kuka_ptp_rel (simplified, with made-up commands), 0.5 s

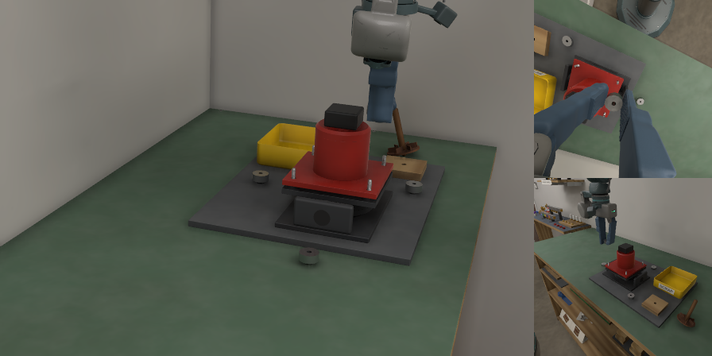R joints -18 24 111 0 45 -6, 503 149 190, 0 0 -100, -39 92 0, 25. Torso joints 256. Camera 40 1086 488, 53 -77 -36, -82 -58 4

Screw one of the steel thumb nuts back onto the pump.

PTP_REL {A1 0.01, A2 5.57, A3 1.79, A4 0.01, A5 -7.36, A6 -0.02}
GRIP(0.5)
